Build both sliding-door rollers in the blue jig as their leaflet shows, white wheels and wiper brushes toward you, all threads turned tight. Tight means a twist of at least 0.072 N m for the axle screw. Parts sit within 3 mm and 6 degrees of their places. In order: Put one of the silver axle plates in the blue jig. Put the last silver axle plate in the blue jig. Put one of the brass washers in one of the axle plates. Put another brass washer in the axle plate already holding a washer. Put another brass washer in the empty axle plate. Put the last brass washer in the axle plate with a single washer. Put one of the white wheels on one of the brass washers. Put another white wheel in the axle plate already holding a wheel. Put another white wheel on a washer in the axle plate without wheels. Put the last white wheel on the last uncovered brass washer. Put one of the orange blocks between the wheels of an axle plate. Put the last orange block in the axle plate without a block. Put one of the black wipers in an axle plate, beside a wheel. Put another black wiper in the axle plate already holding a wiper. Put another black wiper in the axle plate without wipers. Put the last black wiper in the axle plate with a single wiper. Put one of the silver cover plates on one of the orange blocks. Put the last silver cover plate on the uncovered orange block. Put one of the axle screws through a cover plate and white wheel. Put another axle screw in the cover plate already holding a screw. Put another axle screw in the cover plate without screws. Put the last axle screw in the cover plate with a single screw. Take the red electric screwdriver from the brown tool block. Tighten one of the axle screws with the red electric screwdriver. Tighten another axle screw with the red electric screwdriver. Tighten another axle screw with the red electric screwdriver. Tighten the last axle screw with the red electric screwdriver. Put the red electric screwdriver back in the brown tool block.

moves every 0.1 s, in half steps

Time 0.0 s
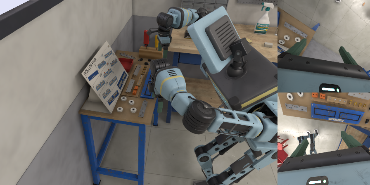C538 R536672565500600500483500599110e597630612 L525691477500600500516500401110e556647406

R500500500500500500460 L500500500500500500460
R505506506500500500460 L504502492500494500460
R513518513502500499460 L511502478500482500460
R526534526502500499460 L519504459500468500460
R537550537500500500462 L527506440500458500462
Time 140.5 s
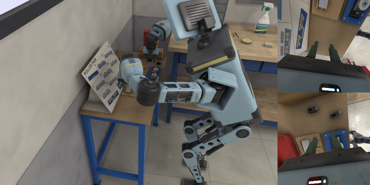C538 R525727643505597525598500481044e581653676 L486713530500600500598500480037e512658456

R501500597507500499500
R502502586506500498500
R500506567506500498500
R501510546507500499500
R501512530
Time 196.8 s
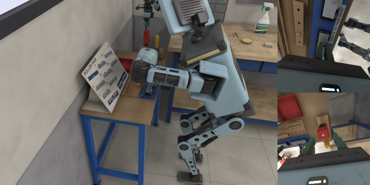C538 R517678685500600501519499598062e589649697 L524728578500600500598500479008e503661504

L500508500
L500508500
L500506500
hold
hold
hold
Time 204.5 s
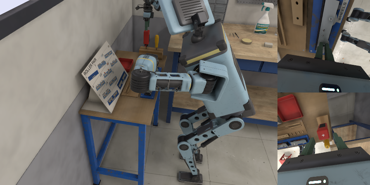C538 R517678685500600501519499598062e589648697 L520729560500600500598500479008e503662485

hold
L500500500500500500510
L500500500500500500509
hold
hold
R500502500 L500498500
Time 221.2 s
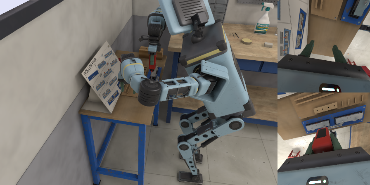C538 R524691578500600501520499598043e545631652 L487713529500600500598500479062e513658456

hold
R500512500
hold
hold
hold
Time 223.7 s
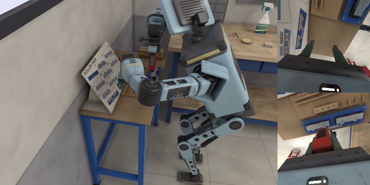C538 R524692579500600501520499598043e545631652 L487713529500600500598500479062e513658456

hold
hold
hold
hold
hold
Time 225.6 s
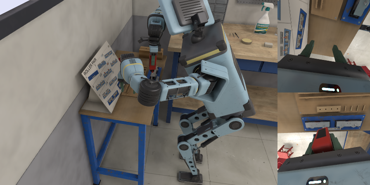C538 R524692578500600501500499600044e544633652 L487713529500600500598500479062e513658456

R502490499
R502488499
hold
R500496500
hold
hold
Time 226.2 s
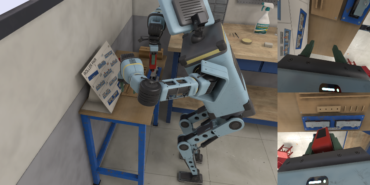C538 R524690578500600501499499600044e544633652 L487713529500600500598500479062e513658456

R500488503
R502480509
R507482528500506500500e521490529
R513492551500512500500e532492546
R517496573500514500500e541504567
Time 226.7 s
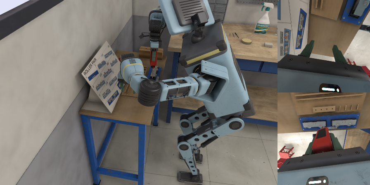C538 R525688586499600501505499600044e548631658 L487713529500600501598500479062e513658456

R522498588500514500500e550510575
R521500583500514500500e552512571
R518500567500514500500e544512555
R511500545502514499500e528514539
R505500529502514499500e516516526
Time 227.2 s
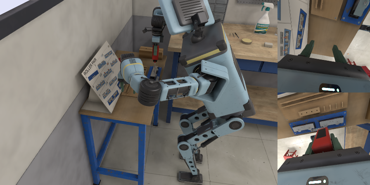C538 R529688603499600501516499599044e559635674 L487713530500600500598500479062e513658456

R504502517e507518518
R503502513500504500500e503518513
R502502506
hold
hold
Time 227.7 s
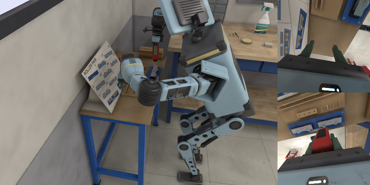C538 R530689606500600501521499598044e560638677 L487713529500600500598500479062e513658456

hold
hold
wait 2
R496502501
R494506502
R496506501
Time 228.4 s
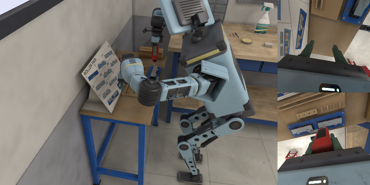C538 R529690606500600501521499598044e560639677 L487713529500600500598500479062e513658456

hold
R500498500
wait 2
R500504500
R500508500
R500512500
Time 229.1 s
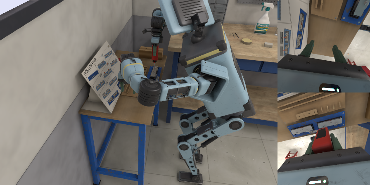C538 R529691607500600501521499598044e560639677 L487713529500600500598500479062e513658456

R500514500
R500512500
hold
hold
hold
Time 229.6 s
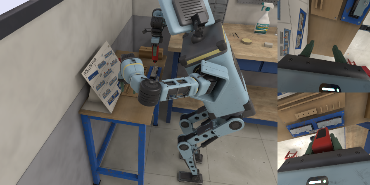C538 R529691607501600501521499598043e559639677 L487713529500600500598500479062e513658456

R497510500
hold
R501510502
hold
hold
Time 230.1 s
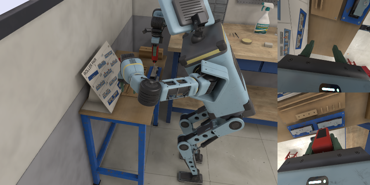C538 R529691607499600501521499598043e559639677 L487713529500600500598500479062e513658456

R499512498
hold
R498510501
R500506500
R500508500
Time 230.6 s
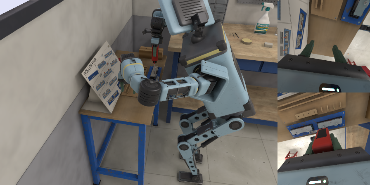C538 R529692606500600501521499598042e559640677 L487713529500600500598500479062e513658456

hold
R500510500
hold
hold
R498510501
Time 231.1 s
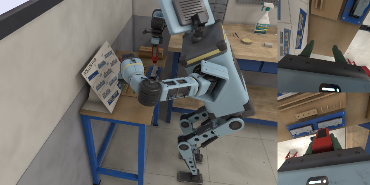C538 R529692606499600501521499598042e559640677 L487713529500600500598500479062e513658456

hold
R500512500
hold
R500510500
hold
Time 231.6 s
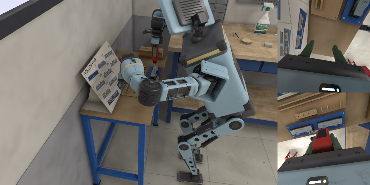C538 R529692606499600501521499598042e559640677 L487713529500600500598500479062e513658456

hold
R498510501
hold
R500512500
hold
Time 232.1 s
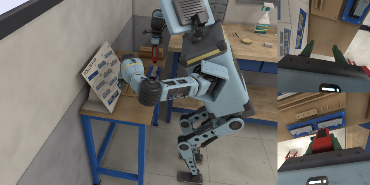C538 R529692606500600501521499598042e559640677 L487713529500600500598500479062e513658456

hold
R498510501
hold
hold
hold
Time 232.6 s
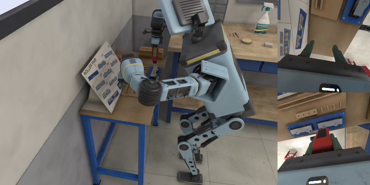C538 R529692607499600501519499598042e559640677 L487713529500600500598500479062e513658456

R500512500
hold
hold
hold
R498508501499494498500
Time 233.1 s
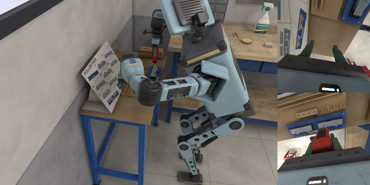C538 R529692606499600501518499598043e559640677 L487713529500600500598500479062e513658456

R498506501499482498500
R500504500500476500500
R500500500500474500500
R500498500500482500500
R500496500
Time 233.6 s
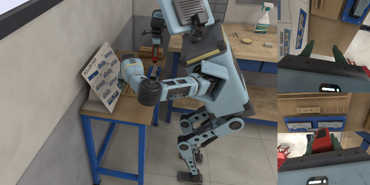C538 R529692607499600500500500600043e559642678 L487713529500600500598500479062e513658456

R500492500
R500488500
hold
hold
hold
R501488502
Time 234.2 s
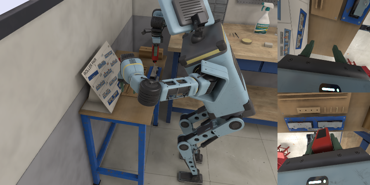C538 R529691607499600500500500600043e559642677 L487713529500600500598500479062e513658456

R504480505
R504482517500506500500e520488512
R508490532500512500500
R513494548500514500500
R519498556501514502500
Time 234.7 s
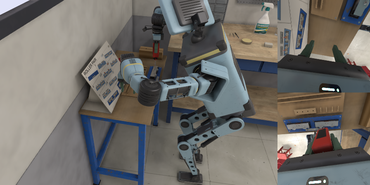C538 R531688613499600500507500600043e565641682 L487713529500600500598500479062e513658456

R517498553501514502500
R512498544500514500500
R507500531502514499500
R503502520502512499500
R503502513500508500500
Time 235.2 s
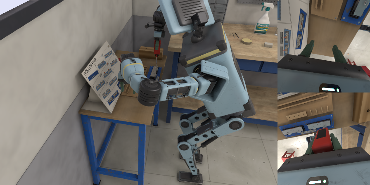C538 R533688624499600501519499598043e573644689 L487713529500600500598500479062e513658456

R503502510
hold
R500500500
hold
hold
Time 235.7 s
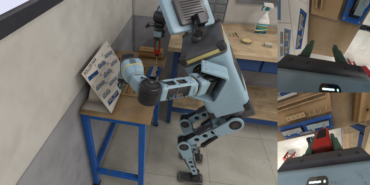C538 R534689625499600501521499598043e574645690 L487713529500600500598500479062e513658456

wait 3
R500500500
R497506500
R497510500
R500512500
R500512500
